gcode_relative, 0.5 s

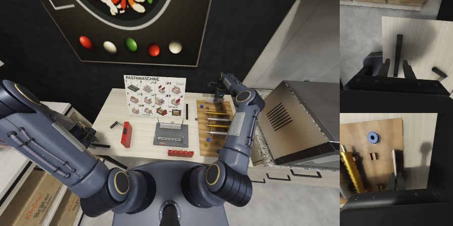R 643 -409 899, 0 0 -100, 99 -14 0, 3. L 323 451 896, 0 0 -100, 99 -16 0, 36. Base. Head -3 55. Camera 46 -4 1594, 57 -3 -82, -6 -100 0

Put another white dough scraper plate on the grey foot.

T1 G91 G1 X0.9 Y0.9 Z17.4 A0.0 B0.0 C0.0 S0.1
